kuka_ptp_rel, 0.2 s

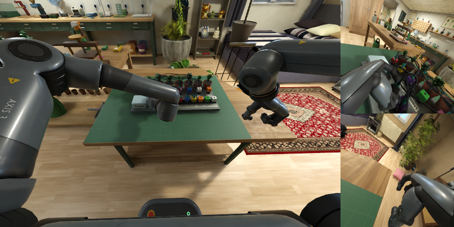R joints 135 94 -131 121 -90 106 -40, 390 -339 137, -1 0 -100, -20 -98 0, 28, tips 17 16 108, 27 77 109, 6 44 75, -13 40 67. L joints 103 37 -105 100 -139 84 13, 631 40 63, 81 -30 -50, -30 -95 7, 0, tips 13 -36 107, 25 -54 110, 6 -45 64, -14 -43 56. Torso joints 457. Base. Head -1 47. Camera 128 -3 471, 68 -2 -74, -3 -100 0

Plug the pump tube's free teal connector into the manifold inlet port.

R: GRIP(27.9)
L: PTP_REL {A1 -0.06, A2 -0.13, A3 0.49, A4 -0.49, A5 0.84, A6 0.25, A7 -0.14}
